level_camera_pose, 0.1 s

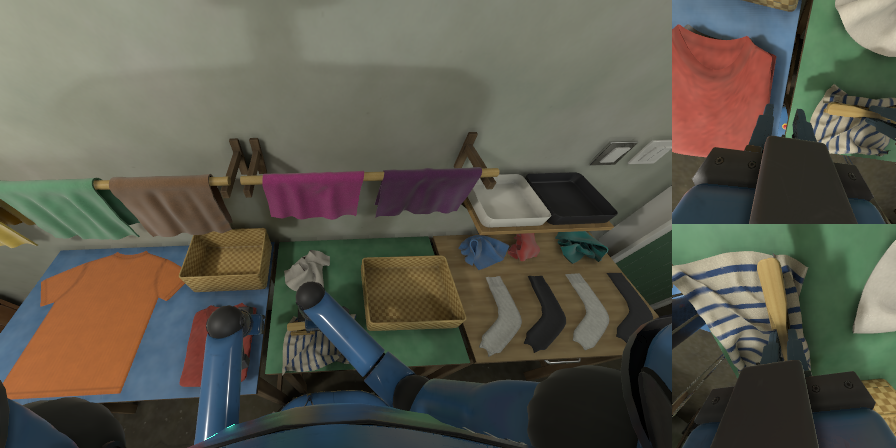R -64 853 266, 0 100 1, -9 -1 100, 13. L -246 799 241, -1 97 26, 100 0 5, 30. Base. Head -3 52. Camera 1684, 0 78 62, 100 0 0
R484713317500600501491499600013 L439700310499597526600500505030 B500500500 E500500

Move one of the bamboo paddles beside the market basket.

R484712317500600501492499600000
